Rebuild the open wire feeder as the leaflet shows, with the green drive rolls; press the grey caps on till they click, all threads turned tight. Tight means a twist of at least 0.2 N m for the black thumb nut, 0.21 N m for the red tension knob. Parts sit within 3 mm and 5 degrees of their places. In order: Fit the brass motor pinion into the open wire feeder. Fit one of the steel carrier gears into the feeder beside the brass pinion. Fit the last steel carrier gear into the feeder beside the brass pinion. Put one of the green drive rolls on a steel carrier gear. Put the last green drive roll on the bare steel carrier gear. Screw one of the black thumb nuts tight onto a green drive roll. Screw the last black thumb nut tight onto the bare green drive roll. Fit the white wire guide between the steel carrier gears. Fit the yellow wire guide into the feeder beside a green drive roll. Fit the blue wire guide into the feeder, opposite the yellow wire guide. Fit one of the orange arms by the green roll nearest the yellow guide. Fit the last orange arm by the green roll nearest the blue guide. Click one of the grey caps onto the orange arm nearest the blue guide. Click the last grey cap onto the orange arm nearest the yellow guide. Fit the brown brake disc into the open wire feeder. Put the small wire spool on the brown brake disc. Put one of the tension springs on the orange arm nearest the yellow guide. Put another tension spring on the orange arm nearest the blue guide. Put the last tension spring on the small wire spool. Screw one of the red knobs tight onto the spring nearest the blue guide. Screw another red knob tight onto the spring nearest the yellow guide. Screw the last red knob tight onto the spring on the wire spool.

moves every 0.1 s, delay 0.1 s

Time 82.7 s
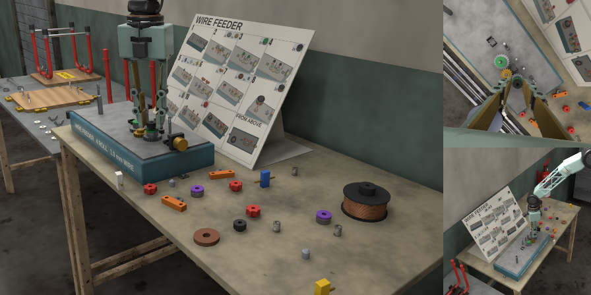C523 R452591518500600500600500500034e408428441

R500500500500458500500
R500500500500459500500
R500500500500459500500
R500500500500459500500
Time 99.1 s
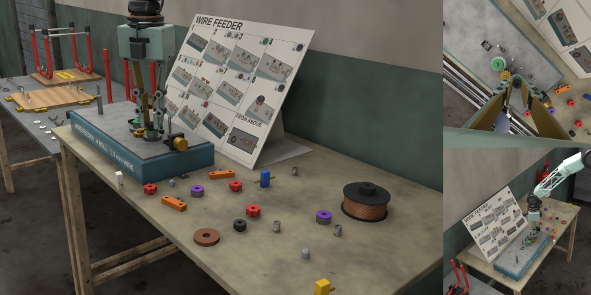C523 R452592518500600500597500476032e408428442

R500500500500466500500
R501500499500459500500
R500500500500458500500
R500500500500459501500
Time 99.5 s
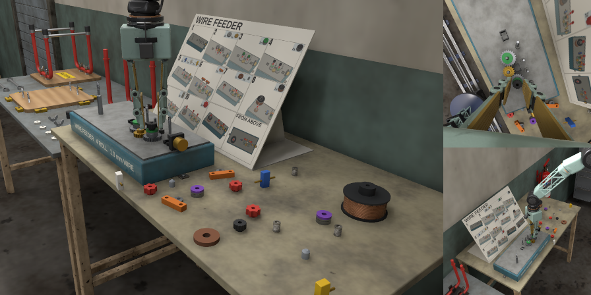C523 R452592517500600500595500530034e408428442

R500500500500459501500
R501501500500459500500
R500500500500459500500
R500499500500459500500
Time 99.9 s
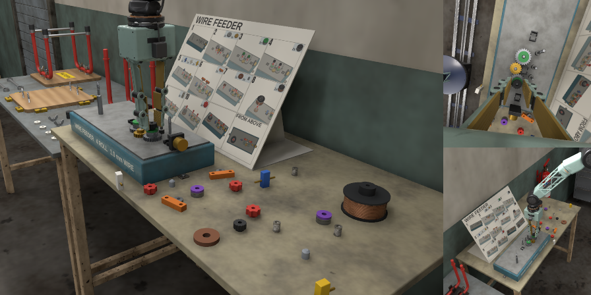C523 R452592518500600500561500579035e409428442

R500500500500459500500
R500500500500459500500
R500500500500459500500
R500500500500459500500
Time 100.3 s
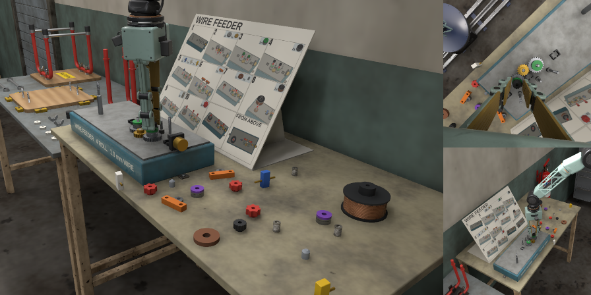C523 R452592518500600500504500600034e409428441

R500500500500459500500
R500500500500459500500
R500500500500459500500
R500500500500459500500
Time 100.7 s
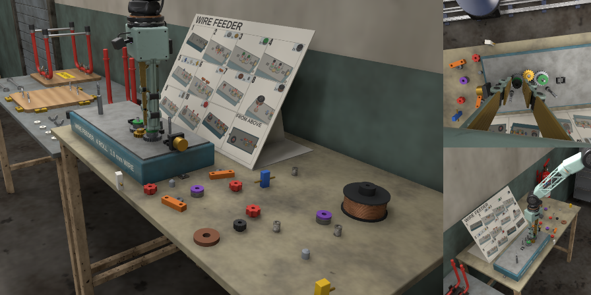C523 R452592517500600500446500584034e409428441

R500501500500459500500
R500500500500459500500
R500499500500459500500
R500500500500459500500
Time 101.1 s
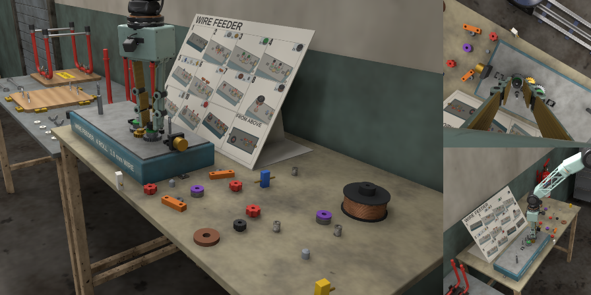C523 R452592518500600500408500538034e409428441

R500501500500459500500
R500500500500459500500
R500500500500459500500
R500500500500459500500
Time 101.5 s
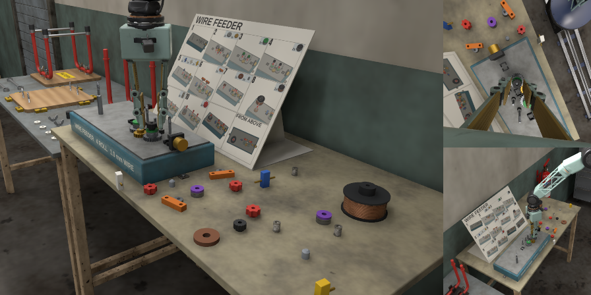C523 R452592517500600500404500471034e409428441

R500500500500459500500
R500500500500459500500
R500500500500459500500
R500500500500459500500
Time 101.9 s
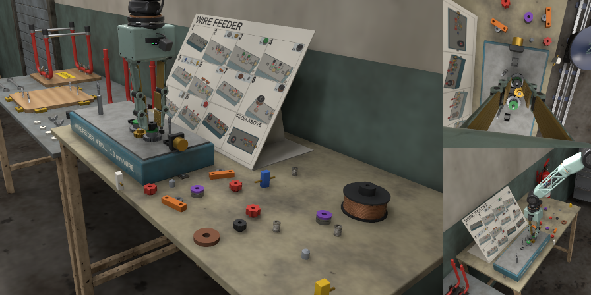C523 R452592517500600500433500426034e409428441

R500500500500458500500
R500500500500458500500
R500500500500459500500
R500500500500459500500
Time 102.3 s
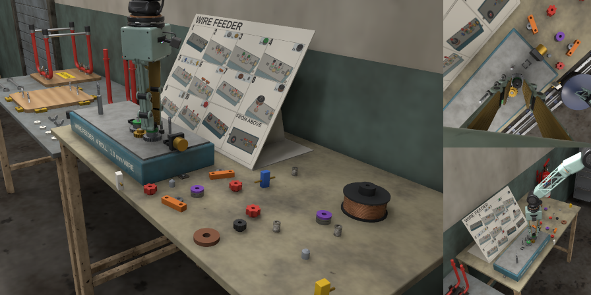C523 R452592518500600500488500401034e409428441

R500500500500459500500
R500500500500459500500
R500500500500459500500
R500500500500459500500
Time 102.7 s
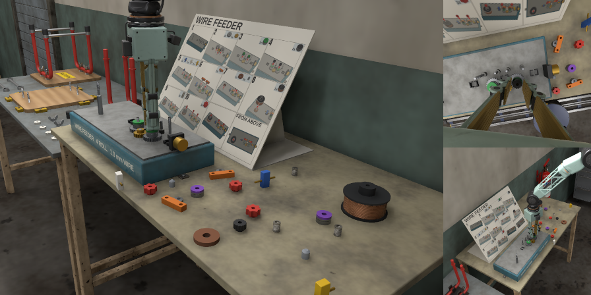C523 R452592517500600500547500412034e409428442

R500500500500465500466
hold
R500500500500504500500
R500500500500524500500
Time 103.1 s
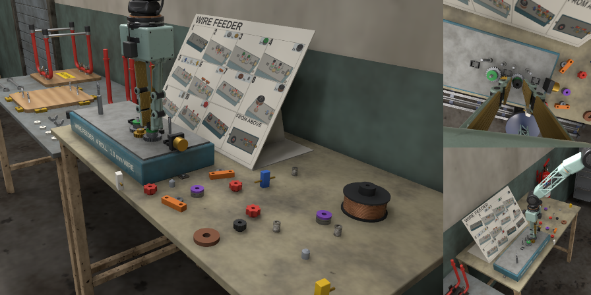C523 R452592517500600500569500427025e409428442

R500500500500537500500
R499500500500542500500
R499500500500543500500
R499500500500542500500
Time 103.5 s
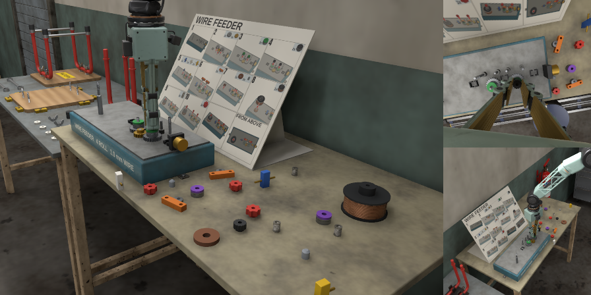C523 R452592517500600500518500402024e409428441

R499500500500542500500
R499500500500542500500
R499500500500542500500
R499500500500542500500
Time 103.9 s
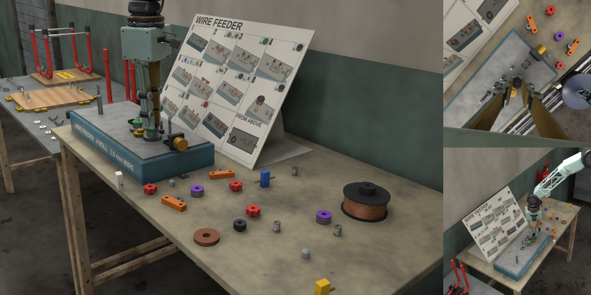C523 R452592517500600500457500410024e409428441

R499500500500542500500
R499500500500542500500
R499500501500542500500
R499500500500542500500
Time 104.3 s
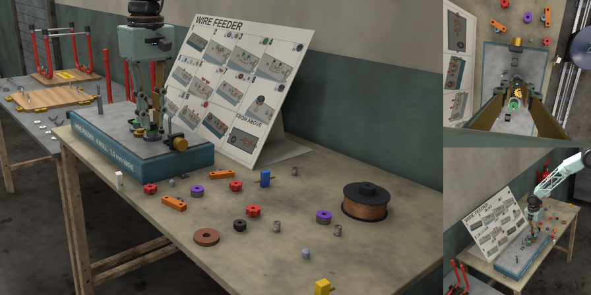C523 R452592517500600500413500452024e409428441

R500500500500542500500
R500499500500543501500
R499499500500543500500
R499499501500542500500
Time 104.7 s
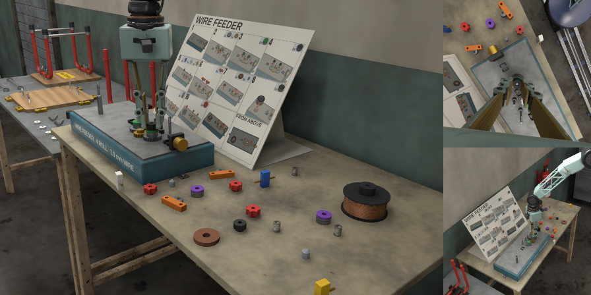C523 R452592517500600500402501520024e408428442

R499499501500542500500
R500499500500542500500
R500500500501542500500
R500500500501542500500
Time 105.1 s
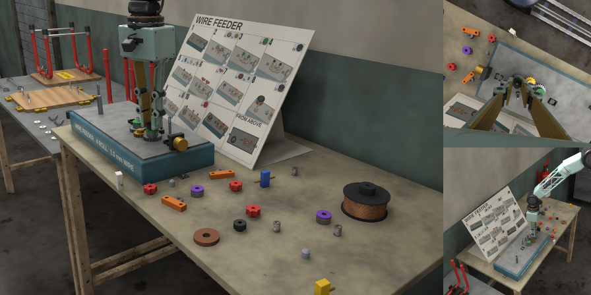C523 R452592517501600500432500573024e409428442

R499500500500543500500
R499499501500543501500
R500500501500543501500
R500500500500543500500
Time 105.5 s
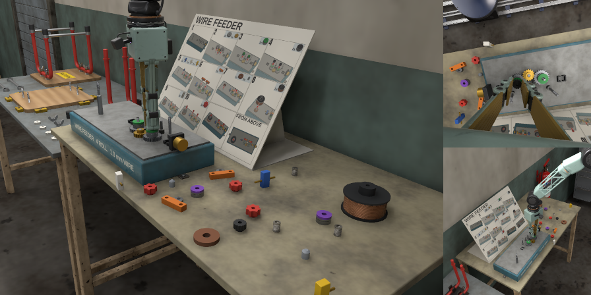C523 R452592517500600500479500598024e409428442

R500500500500544500500
R499500500501544500500
R500500500501544500500
R500499500500532500500
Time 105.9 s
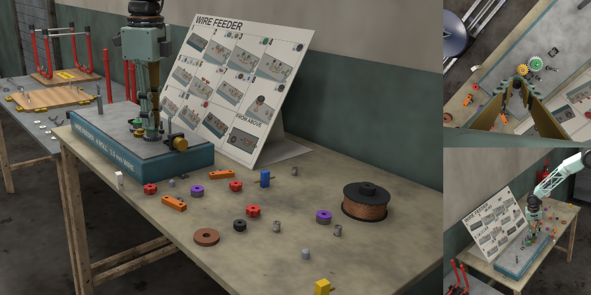C523 R452592517500600501546499589025e409428441

R500500500499516500500
hold
hold
hold
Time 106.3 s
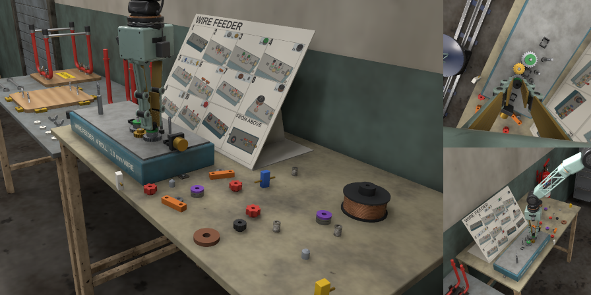C523 R452592518500600500552500586025e409428442

R500500500500514500500
R500500500500524500500
R500500500500519500500
hold
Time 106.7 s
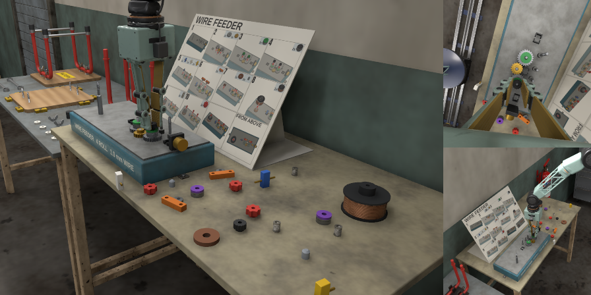C523 R452592518500600500569500572025e409428442

hold
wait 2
R500499500500500500514
hold
hold
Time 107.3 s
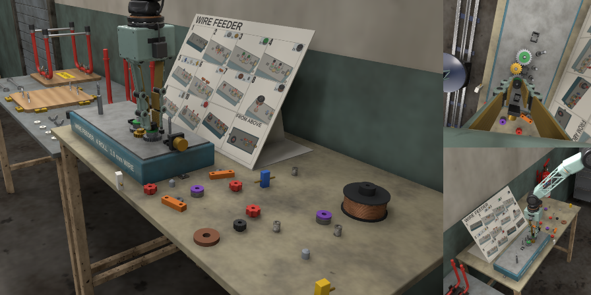C523 R452592518500600500570500571028e409428442

R500500500
hold
R500500500
R500496500
R500490500
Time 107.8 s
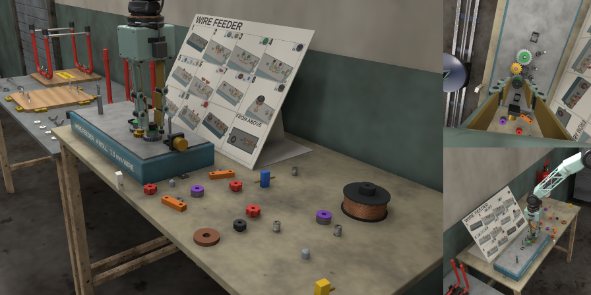C523 R452592518500600500570500571039e409428441

R501480498
R503469495500498500500
R510464486500494500500
R517468475500489500500
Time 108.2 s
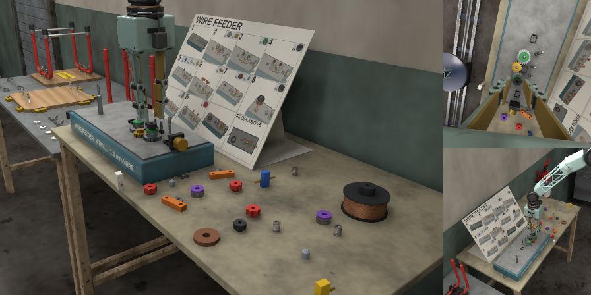C523 R453582516500600500568500573039e407421435

R524481466500485501500
R527494460499483501500
R529505458499482500506
R528513457499482500500
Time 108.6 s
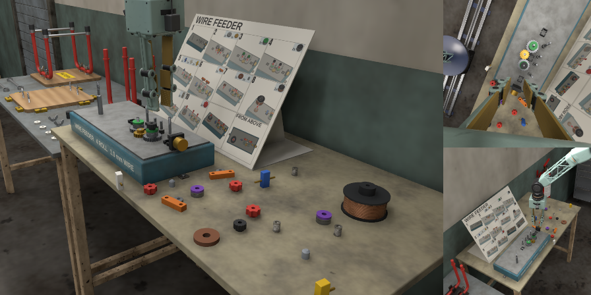C523 R464575502500600501550499586039e412415425

R528516457499482500500
R529518458499482500500
R528518458499481499500
R528518458499481499500
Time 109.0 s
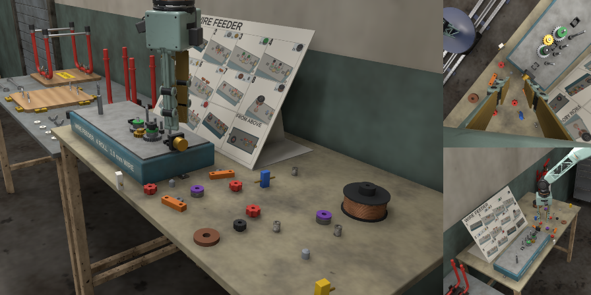C523 R476582484499600501525499597045e422416418

R528518458499482499500
R529519458499482499500
R528519458498482499500
R528518458499482499500
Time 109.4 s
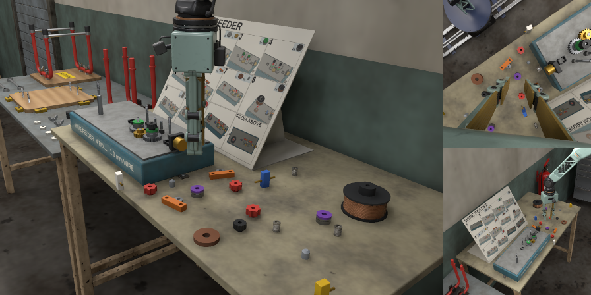C523 R488590466499600501498499600045e432418411

R528518458499482499500
R528518457499482499500
R527519460499483499500
R525519463499484499500
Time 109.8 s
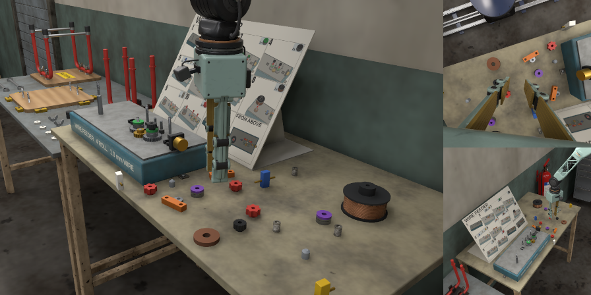C523 R502599447499600501468499595045e443422403

R521519470499487499500
R516519477499490498500
R510517485499494498500
R505512493499497499500
